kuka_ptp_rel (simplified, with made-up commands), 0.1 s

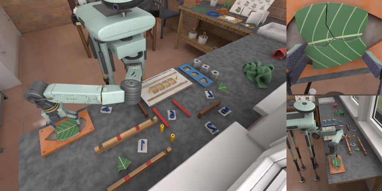R joints 25 108 81 91 71 98 73, 378 -502 27, 0 0 -100, -21 -98 0, 108. Torso joints 414. Base. Camera 892 -334 638, -57 34 -75, 54 84 -2

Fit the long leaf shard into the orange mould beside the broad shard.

PTP_REL {A1 0.05, A2 -0.07, A3 0.09, A4 0.06, A5 0.07, A6 -0.10, A7 -0.07}
GRIP(94.8)
